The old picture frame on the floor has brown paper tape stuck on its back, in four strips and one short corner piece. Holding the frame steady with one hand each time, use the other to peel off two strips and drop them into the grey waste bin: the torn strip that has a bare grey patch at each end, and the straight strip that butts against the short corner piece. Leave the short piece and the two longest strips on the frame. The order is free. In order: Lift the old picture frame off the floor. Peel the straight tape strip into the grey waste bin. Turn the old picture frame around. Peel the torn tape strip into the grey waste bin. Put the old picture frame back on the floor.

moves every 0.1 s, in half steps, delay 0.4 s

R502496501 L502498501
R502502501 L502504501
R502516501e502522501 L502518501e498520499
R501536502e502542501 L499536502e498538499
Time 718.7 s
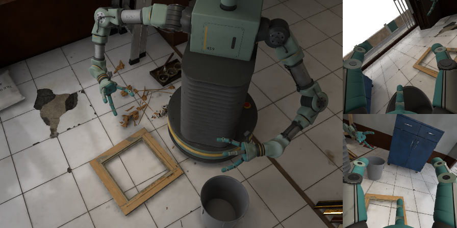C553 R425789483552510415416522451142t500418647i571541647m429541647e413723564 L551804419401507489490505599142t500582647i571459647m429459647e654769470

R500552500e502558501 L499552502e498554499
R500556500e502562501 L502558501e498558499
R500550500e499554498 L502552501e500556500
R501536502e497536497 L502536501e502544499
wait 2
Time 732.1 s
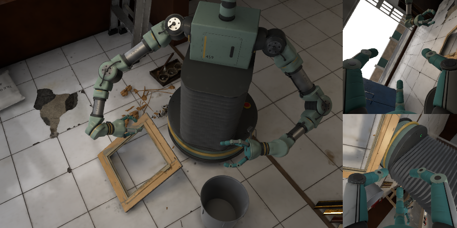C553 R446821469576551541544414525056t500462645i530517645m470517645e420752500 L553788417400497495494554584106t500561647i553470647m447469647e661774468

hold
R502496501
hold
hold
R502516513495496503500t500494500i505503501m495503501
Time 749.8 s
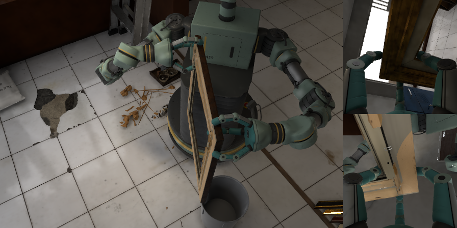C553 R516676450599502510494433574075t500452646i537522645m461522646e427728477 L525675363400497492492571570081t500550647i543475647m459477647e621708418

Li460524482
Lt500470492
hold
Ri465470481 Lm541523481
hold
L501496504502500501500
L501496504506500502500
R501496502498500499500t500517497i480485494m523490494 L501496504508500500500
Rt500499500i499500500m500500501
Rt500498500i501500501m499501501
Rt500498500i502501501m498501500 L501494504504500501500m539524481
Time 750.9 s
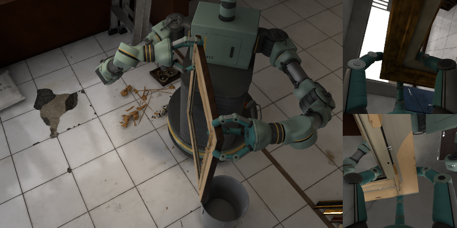C553 R516676450599502510494433574075t500452646i537522646m462522646e427728477 L525675363400497492492571570076t500548646i540477646m461478646e621708418

Rt500497500i503501501m498502500 L501494504
Rt500493500i509504500m492505500
Rt500486500i516508500m487508500
Rt500486500i513507500m490506500 Lt500463489i453525477m545526477
Rt500489500i507503500
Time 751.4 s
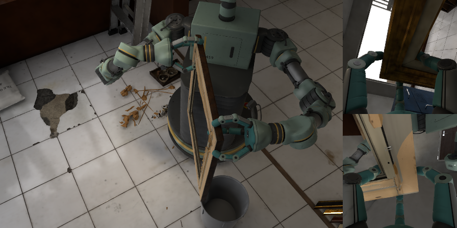C553 R516676450599501510493432573081t500448646i540524647m459523647e427728477 L525675363400497492492569572076t500548646i541478646m461478646e621708419

hold
R491498502i499499500
R471496500t500501500
R453496496t500503500
R443496495t500504500
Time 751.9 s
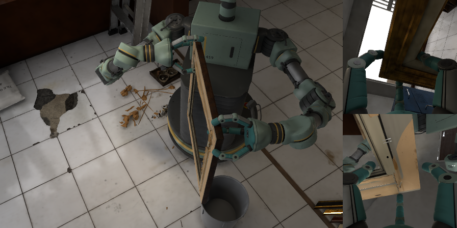C553 R516676450599502510493433574112t500431646i554531647m447530647e427728477 L525675363400497492492569572076t500549646i543481646m464477646e621708419

R439498494498502499500t500504500 L501496504500502500500
R441500488496502499500t500504500 L501494504496502501500
R447504482490504499500t500505501 L498492508492502500500
R456508472486504498500 L497490510485504500500
R465512462482506497500t500509500i494497500m507496500 L494490513477506499500
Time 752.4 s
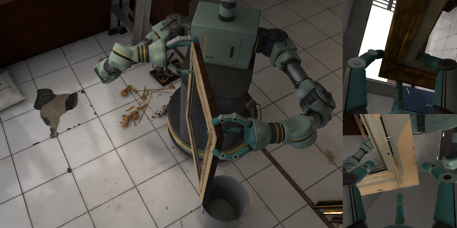C553 R509676449599502510493433574110t500433646i553531647m447531647e424728480 L525675363400497491492569572076t500549646i544482646m466477646e621708419

R475514459480506496500t500511500i491495500m510494500 L493488515471506500500
R482516455478506496500t500510500i491495500m510494500 L492488519465508498500
R491516455478506496500t500507500i490494500m509495500 L492488520463508497500
R499516454479508494500t500505500i496498500m504498500 L492486527461508499500
R509516450479508494500t500504500i496498500m504498500 L493484531463508499500
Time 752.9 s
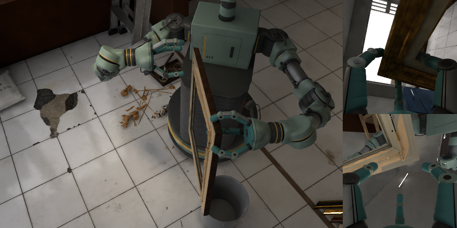C553 R499677443600501507495439579100t500442647i551529647m450529647e423729482 L524675364400497494494578563076t500549646i546483647m468476646e620708418

R519516449479508494500t500497500i496498500m503498500 L495484538462510501500
R526514449480506496500t500506499i486492497m513492497 L497486545464510502500
R529514452482506497500t500503500i499499500m501500500 L497486551461510503500
R528510456482506497500t500510499i491495498m509495498 L500488556461510503500
R526510462485506495500t500501500i506503501m494503501 L499486560459512504500
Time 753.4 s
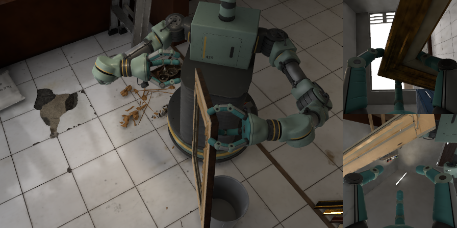C553 R498681433600497503496451587078t500452647i541524647m460523647e426732479 L522673369400498500498592539076t500549646i545483647m467476646e618708418

R522508469489504497500t500499500 L499488565459512504500
R518506476490504497500 L499488571459512504500
R514504481 L502490576458512506500
R510502488494502498500m499501500 L502490582456512506500
L503494587456512508500
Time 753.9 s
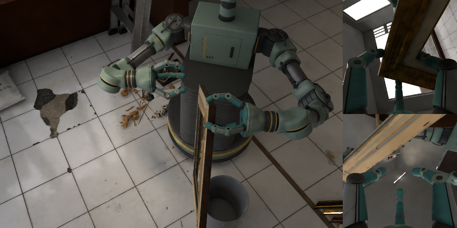C553 R503684424600495500498462593065t500457646i534520646m466520646e431735474 L521671379400497508498599512076t500549646i544482647m466477646e621710418

L503494587458512508500
R501496502 L504494583462510507500
L505496575467510507500
L504496564471508506500
L503496551475508505500
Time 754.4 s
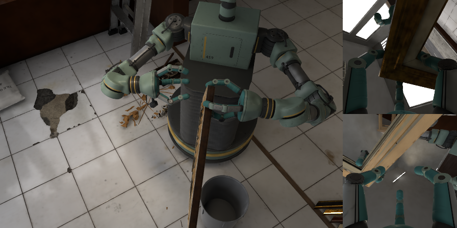C553 R505685420600493498499466594073t500455647i539522647m461522646e433736472 L521671394401498517495598483076t500549646i542481647m464479647e625713419

L503494539478506504500
L502496528482504503500
hold
hold
L501494504495500503500
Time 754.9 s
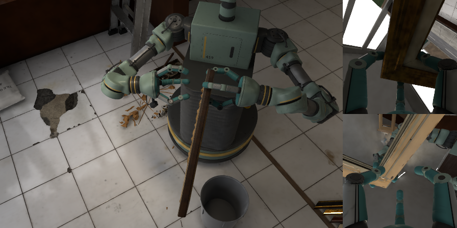C553 R505685420600493498499466594073t500455647i539522647m461522646e433736472 L522670407403498523489593465076t500549646i539479647m461480647e628715420

L501494504495500503500
hold
hold
hold
R501498504 L501496502
hold
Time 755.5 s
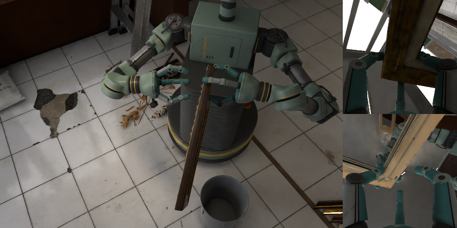C553 R505685420600493498499466594073t500455647i539522647m461522646e433736472 L522670410403498525488591460076t500549646i538478647m460481647e628715420

hold
R501496504
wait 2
R513498504501504502500
R526498504503508503500
R536500505505512506500
R541500504505514504500
R544498505503514505500
R546496506503514505500
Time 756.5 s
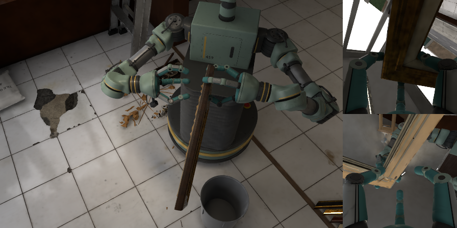C553 R506685421600494497501466594073t500455647i539522647m461522646e433736472 L522671410403498525488591460076t500549646i538478647m460481647e628715420

R543494505501512504500
R534494504501510504500
hold
hold
R503496503500502500500
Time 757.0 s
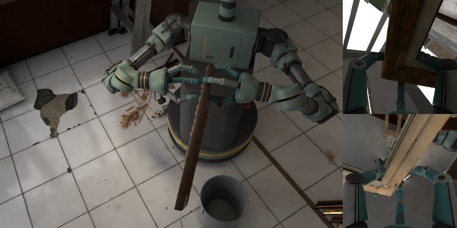C553 R515685421599497487511464592073t500455647i539522647m461522646e433735472 L522671410403498525488591460076t500549646i538478647m460481647e628715420

hold
hold
hold
R503496503
R505496506
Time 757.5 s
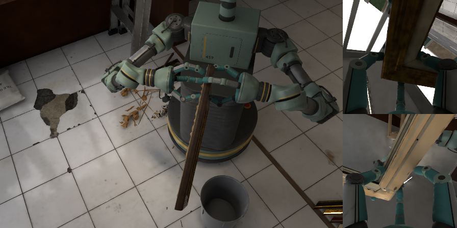C553 R517685421599499484514463592073t500455647i539522647m461522646e432735472 L522671410403498525488591460076t500549646i538478647m460481647e628715420

hold
R504494507
R502494509
R501494511
R499496510500502500500
R499496510
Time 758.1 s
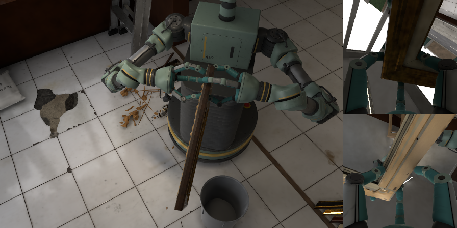C553 R518685421599498484514463592073t500455647i539522647m461522646e432735472 L522671410403498525488591460076t500549646i538478647m460481647e628715420

R500496508499504502500
R500494508
R502494509499504502500
R502494509
hold
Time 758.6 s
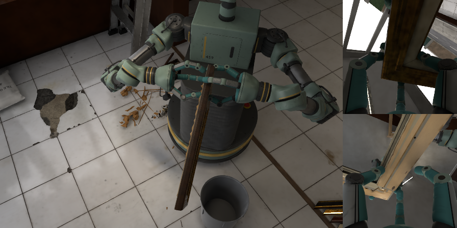C553 R517684422599499483515463592074t500455647i539522647m461522646e432735473 L522671410403498525488591460076t500549646i538478647m460481647e628715420

hold
hold
R498508499500498500500
R497522497501496498500
R498536499
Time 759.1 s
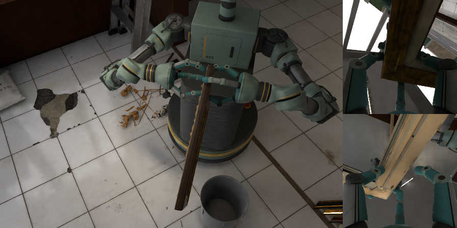C553 R517684423598499481517464592074t500455647i539522647m461522646e431734474 L522671410403498525488591460076t500549646i538478647m460481647e628715420

R505544504499494498500
R508536509
R510524509
R509508511
R507500512
R503496511
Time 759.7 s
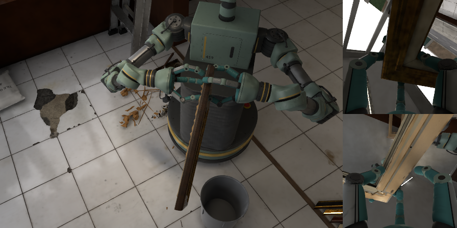C553 R518690423599498484514463592074t500455647i539522647m461522646e431739475 L522671410403498525488591460076t500549646i538478647m460481647e628715420

R501496511502502501500
R500496508t500501500
R500496508501504502500
R500494508t500502500
R499494510499504502500 L501494502493500502500
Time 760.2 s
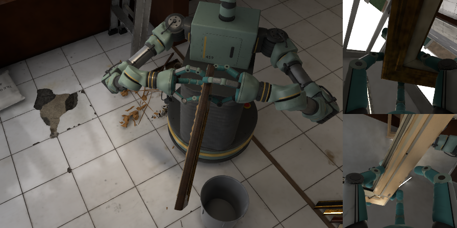C553 R518692425599498485514464592074t500454647i539522647m461522646e431740476 L522671410403498525488591460076t500549646i538478647m459481647e628715420

R499494510
R501494511
R502496509500502500500
hold
hold
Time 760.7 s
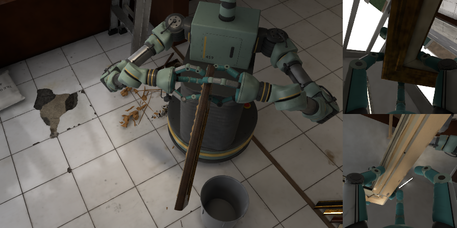C553 R518691426598499482516463592073t500455647i539522647m461522646e429739477 L522670410403498525488591460076t500549646i538478647m459481647e628715420

hold
R499498498
R495496490t500505496i496498496m504498495
R488488469499504502500t500505495i496498495m505497495e511494485
R481480452499508502500t500506493i493496490m507496490 Le494508500
R483472447501510504500t500509492i491495489m509495490
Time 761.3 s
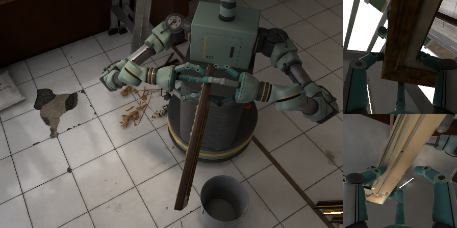C553 R518691427598499481517463591073t500455647i539522647m461522646e429739478 L522670410403498525488591459076t500549646i538478647m459481647e628715420

R487470452501512504500t500506493i496498494m503498494
R494476471t500503496i496498495m503498495
Ri498499498m502499498
R499492496t500500499
R500496500t500505497i495497499m505497499
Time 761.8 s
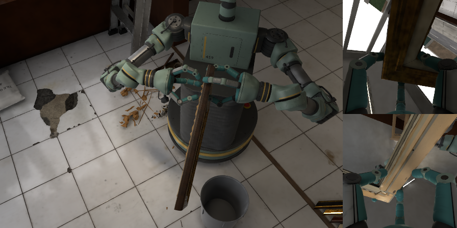C553 R515689419597501478521463591052t500465638i529517636m471517635e431736475 L522670410403498525488590459076t500549646i538478647m459481647e628716420

Rt500511497m504497500
Rt500511498i496497500m504497500
Ri496498500m504498500
Ri496498500m504498500
Rt500500499i498499499m502499499
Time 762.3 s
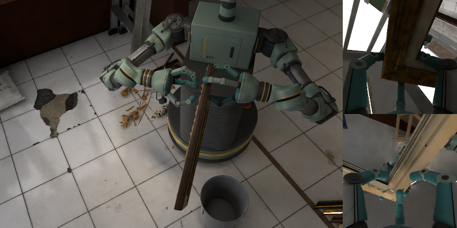C553 R515686416597502475524463590043t500469634i525514633m475514632e431734474 L522670410403498525488590459076t500549646i538478647m459481647e628716420

Rt500502498i496497497m505497497
Rt500499500i499499499m501499499
Rt500502499i495497498m505497498
Rt500499501i500500501m500500501
Rt500503499i496498499m504498499
